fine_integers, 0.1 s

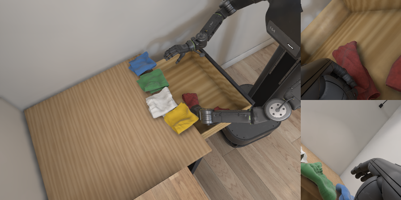R 540 -262 877, 74 4 -67, 67 4 74, 81, tips 13 -10 103, 18 89 104, 4 89 105, -10 90 102, -23 87 86. L 515 30 688, 0 3 -100, 2 100 3, 0, tips 14 -39 101, 18 -50 104, 3 -49 103, -10 -49 102, -24 -51 92. Base. Camera 873 429 1802, -11 -48 -87, -92 38 -9
53977,-26237,87720,16867,17781,7904,8060,1260,-1019,10295,1801,8900,10408,365,8932,10493,-1047,9021,10204,-2312,8673,8637,51526,2978,68802,-339,-31408,-521,0,1385,-3883,10064,1783,-4976,10439,335,-4858,10313,-1044,-4889,10222,-2356,-5061,9205,0,0,0

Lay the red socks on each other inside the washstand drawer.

53975,-26221,87727,16870,17781,7906,8060,1303,-1021,10268,1800,8894,10410,373,8948,10452,-1041,9051,10207,-2354,8735,8591,51527,2818,68816,-336,-31405,-518,0,1485,-4783,9664,1694,-4079,10131,334,-4645,10319,-1045,-4630,10223,-2355,-4802,9205,-2,-2,0
